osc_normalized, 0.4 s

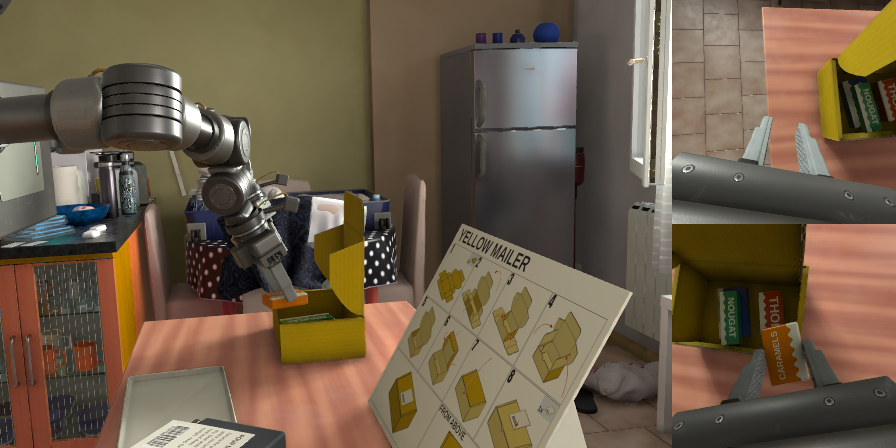R 597 -113 130, 40 16 -90, 38 -92 0, 46. L 592 205 143, 46 -9 -88, -19 -98 0, 30. Base. Camera 600 -1280 420, 8 99 -15, 100 -9 -4

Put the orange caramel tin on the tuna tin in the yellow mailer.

[0.241, 0.255, -0.064, 0.014, 0.002, -0.167, 0.25, 0.000, 0.000, 0.000, 0.000, 0.000, 0.000, 0.45, 0.000, 0.000, 0.000]
